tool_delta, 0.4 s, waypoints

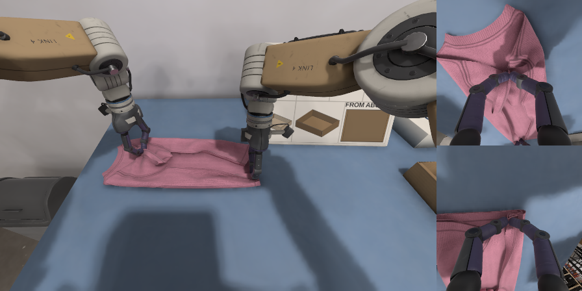R 97 426 316, 0 96 -26, 1 -26 -96, 0, tips 0 -9 144, 0 7 143. L -231 415 396, 4 100 -2, 32 1 95, 0, tips 0 8 144, 0 -6 143. Base. Head 0 45. Camera 1244, 0 71 70, 100 0 0

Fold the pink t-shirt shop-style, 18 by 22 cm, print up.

R500499500501500500500t500525485i500465476 L500504501499501500500t500475484i500534475 B500500500
